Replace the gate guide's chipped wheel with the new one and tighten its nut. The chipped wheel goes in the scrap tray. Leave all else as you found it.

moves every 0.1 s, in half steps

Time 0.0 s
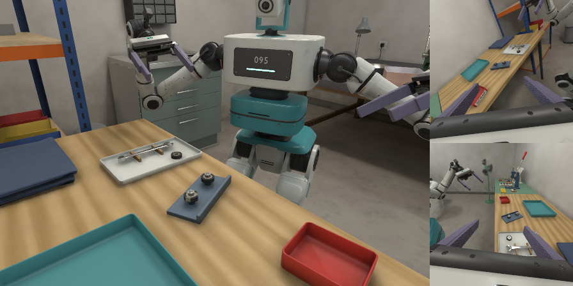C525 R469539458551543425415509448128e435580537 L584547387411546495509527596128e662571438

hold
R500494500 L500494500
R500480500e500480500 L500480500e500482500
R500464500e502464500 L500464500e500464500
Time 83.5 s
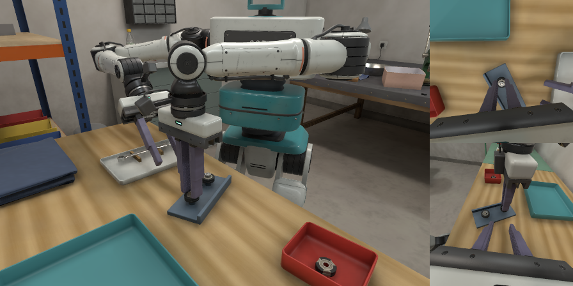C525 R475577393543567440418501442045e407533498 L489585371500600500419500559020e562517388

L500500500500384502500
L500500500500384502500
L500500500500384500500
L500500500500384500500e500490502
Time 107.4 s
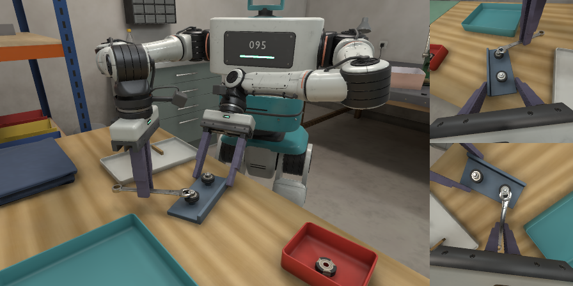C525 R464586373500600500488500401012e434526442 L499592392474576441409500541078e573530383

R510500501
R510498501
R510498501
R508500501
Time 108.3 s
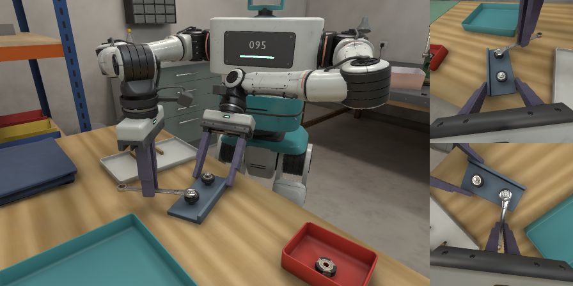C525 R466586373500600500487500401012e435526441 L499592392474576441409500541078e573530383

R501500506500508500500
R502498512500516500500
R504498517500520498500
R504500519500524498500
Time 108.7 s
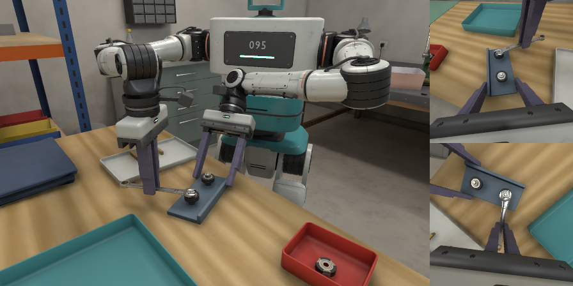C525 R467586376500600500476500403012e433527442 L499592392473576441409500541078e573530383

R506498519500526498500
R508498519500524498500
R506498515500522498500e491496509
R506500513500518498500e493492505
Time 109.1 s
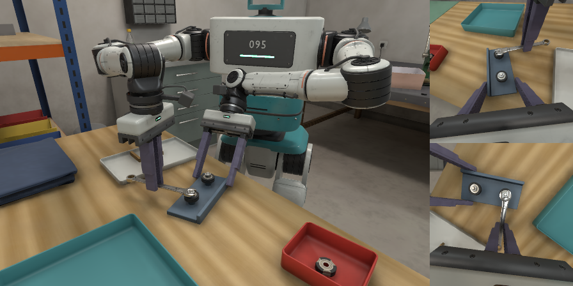C525 R468586379500600500460500408012e431527444 L499592392473576441409500542078e573530383

R507500511500516498500e493498507
R507500509500514498500
R507498509500512498500
R507500509500512498500
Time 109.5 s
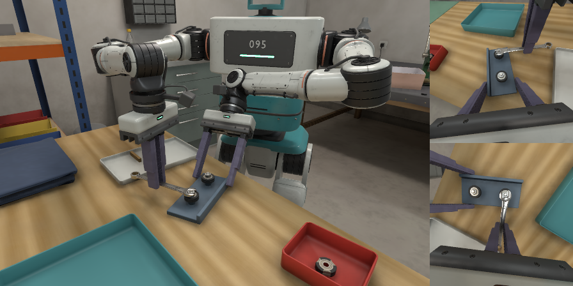C525 R469586381500600500452500412012e430526445 L499592392473576441409500542078e574530383

R507500509500514498500
R507500509500514498500
R509500509500516498500
R511502510501518496500
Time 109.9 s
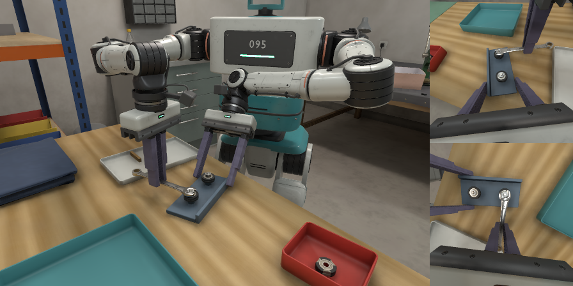C525 R469586383498600499447499415013e429526446 L499592392472576442410500544078e574530383

R511504508501516496500
R511504506501516494500
R500500500500500500500 L500500500500500500500
hold
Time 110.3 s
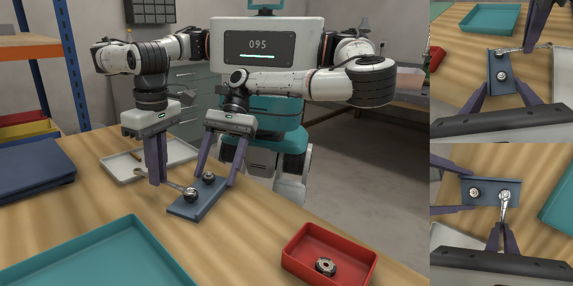C525 R469586383498600499447499415012e429526446 L500592392471576442411500545078e575529382

hold
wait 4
R498500498500500498500
R497502496500498498500
R495502493500496498500
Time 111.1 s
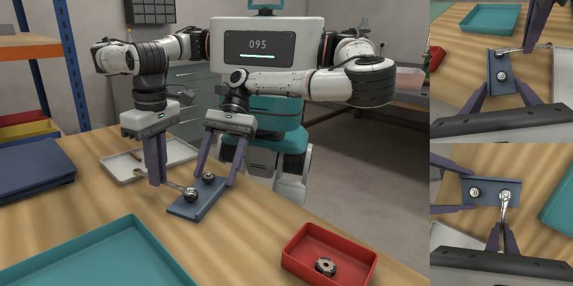C525 R469586383500600500448499414012e429526446 L500592392471576442411500545078e575529383

R495502493500496498500
R497502496500498500500
R496500497
R494498499 L500500500500500500524
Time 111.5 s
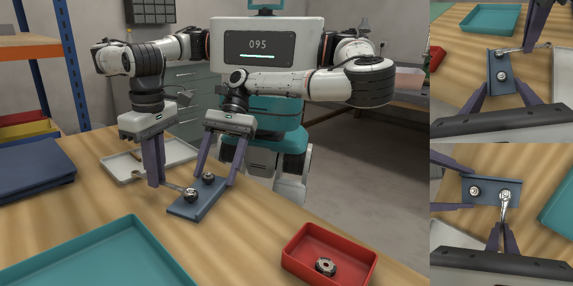C525 R468586382501600500451500413012e429527446 L500592392471576442411500545078e575530383

R486494502
R477490505498500500500
R470484512498496500500
R469476524500488500500
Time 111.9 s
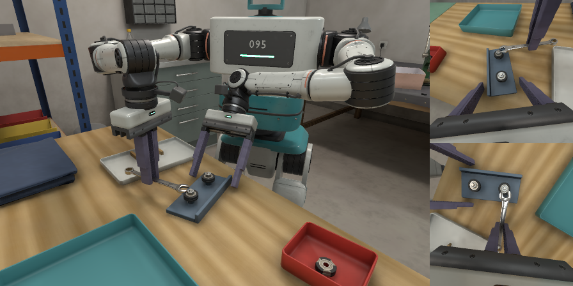C525 R464584384500600499452499412012e426526449 L499592392471576442411500545102e575530383

R469462548502468500500
R470452575502446500500
R471456599500428500500 L500498500
R471470613500416500500 L500492500
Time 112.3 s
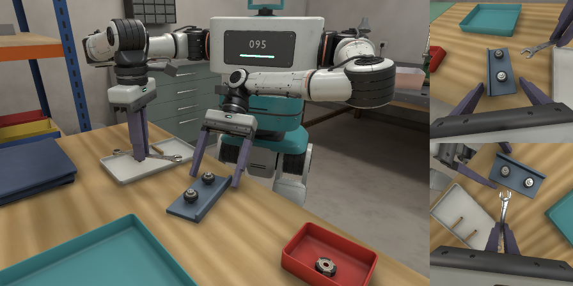C525 R457575398500600499487499401012e417523461 L500592392471576442411500545102e575529383

R470494619502410500500 L500480500
R472516617504412501500 L502466500
R476532604504424501500 L504450497502506498500
R481536582504438501500 L509440491504516497500
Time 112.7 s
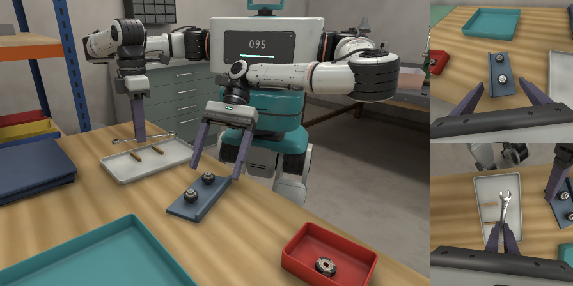C525 R451577423500600499548499412012e408524484 L500584392470576443411500546102e577526382

R489526549502462500500 L525434479507538493500
R497514522502484498500 L540436469510562489500
L547448464507572493500
R500500502502498500500 L543466465504570501500
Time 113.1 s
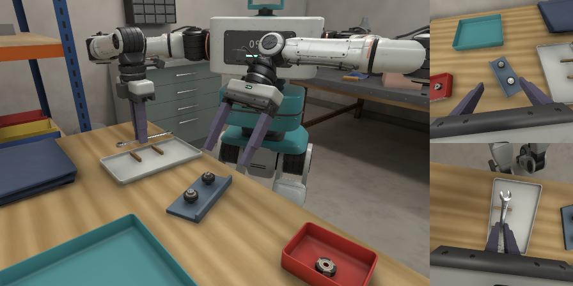C525 R449581429501600500563500422012e407525491 L507571386456581462436501577102e605517380

L527482477502548502500
L513494490500522502500
L503500496498508500500
hold
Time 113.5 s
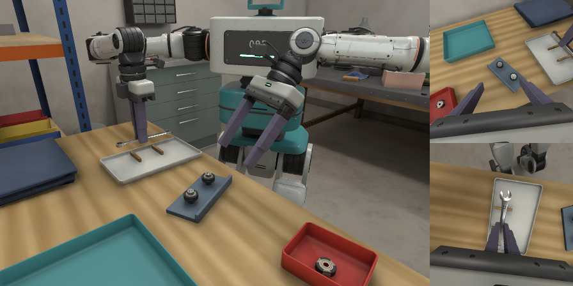C525 R449581429500600500563500423012e407525491 L511569384447581474456500590102e620519383

hold
hold
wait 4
R500502500
R500506500
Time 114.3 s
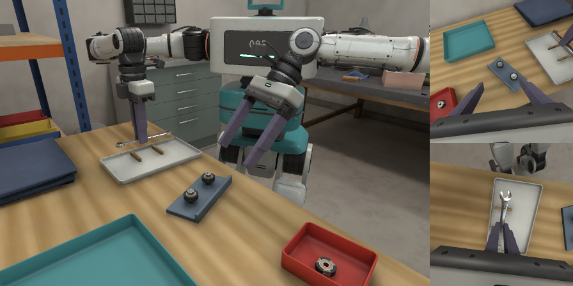C525 R449581429500600500563500423012e407526491 L511569383447581474456500590102e620519383

R498518500
R498530500498500500500
R498536500
R498534500
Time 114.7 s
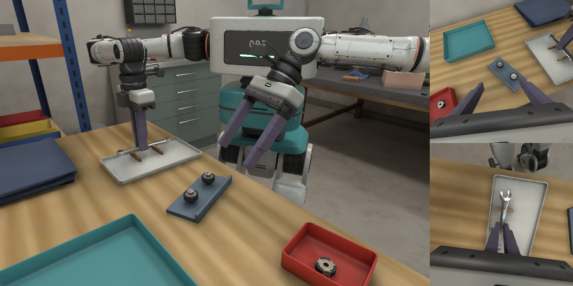C525 R449588429501600500563499423012e407527492 L511569383447581474456500590102e620519383

R498526498
R500516500
R500506500
R500502500
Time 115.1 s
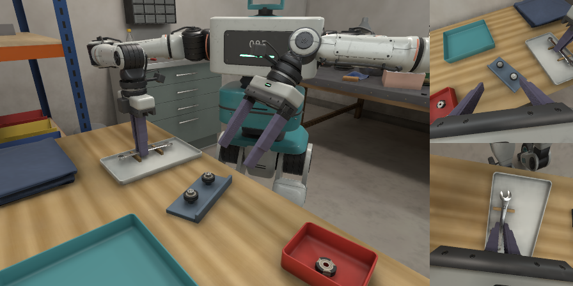C525 R448591429501600500563499423012e407529492 L511569383447581474456500590102e620519383

hold
R500502500500498502500
hold
hold
R500502500500500500518
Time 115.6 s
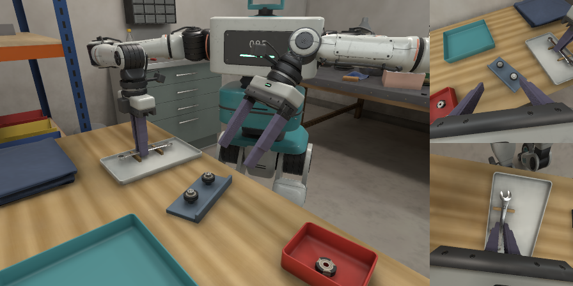C525 R449591429500600500564500423012e407529492 L511569383447581474456500590102e620519383

hold
hold
hold
hold
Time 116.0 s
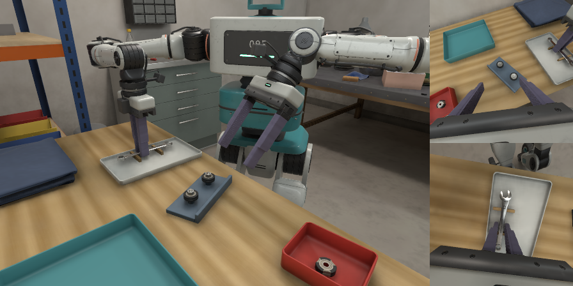C525 R449591429501600500564500423029e407529492 L511569383447581474456500590102e620519383

hold
hold
R500498500
R500492500
R500474500
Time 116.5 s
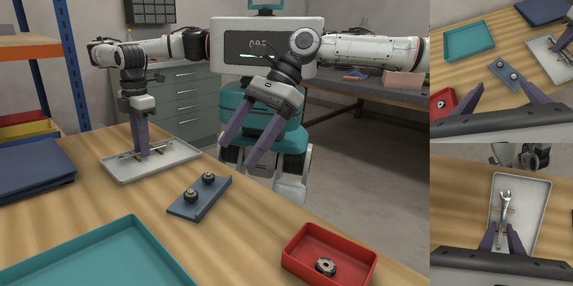C525 R449591429500600500564500423030e407529492 L511569383447581474456500590102e620519383

R500456500496504501500
R507440495485516504500
R511432491473528506500e497472522
R516432488461540505500
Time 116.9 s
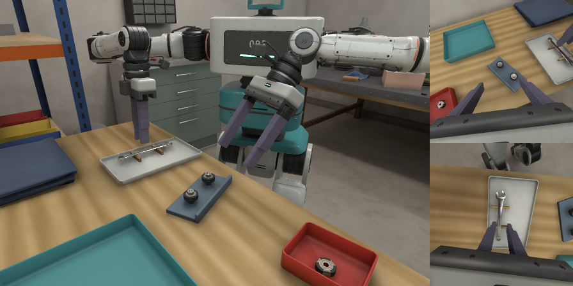C525 R450578428497599489555492417030e407524494 L511569383447581474456500590102e620518383

R518440486455544504500 L500500500
R513462490467530502500
R507482493484514500500
hold
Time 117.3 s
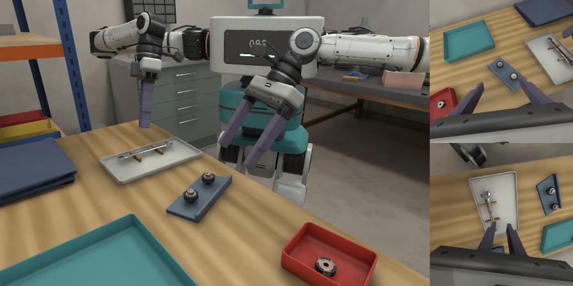C525 R453569426490594467535472411030e406522499 L511569383447581474456500590102e620518383

hold
hold
hold
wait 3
R498500498
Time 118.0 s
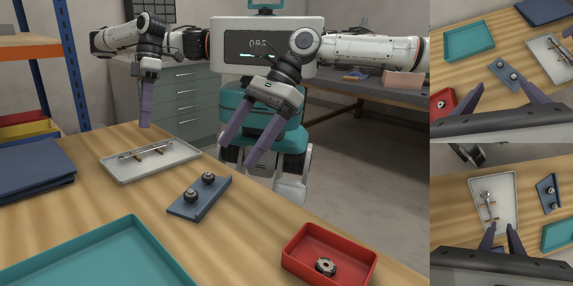C525 R453569426490594467535472411030e406522500 L511569383447581474456500590102e620518383

hold
R500500500
hold
hold
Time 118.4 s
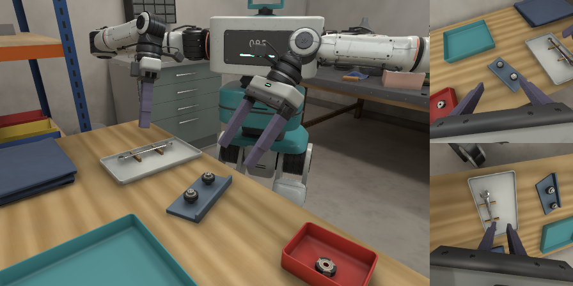C525 R452569426490594467535472411030e406522500 L511569383447581474456500590102e620518383

hold
hold
hold
hold
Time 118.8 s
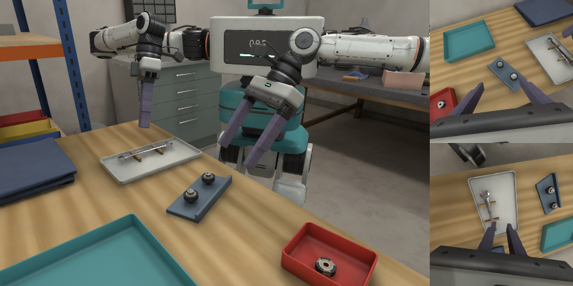C525 R452569426490594467535472411030e406522500 L511569383447581474456500590102e620518383

done
